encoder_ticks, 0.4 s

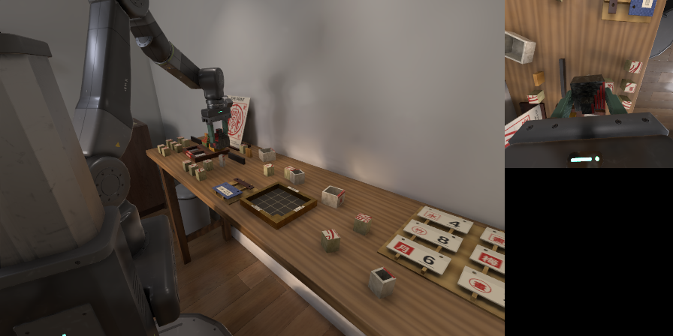R joints 38 37 80 0 63 116, 426 -369 127, -1 0 -100, -44 90 0, 58. Torso joints 403. Base. Camera -484 -179 396, 86 -31 -41, -36 -93 -6
2479,2464,2961,2046,2769,3371,58,403,0,0,2048

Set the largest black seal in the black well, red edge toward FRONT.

2375,2529,2832,2049,2832,3539,48,404,0,0,2048
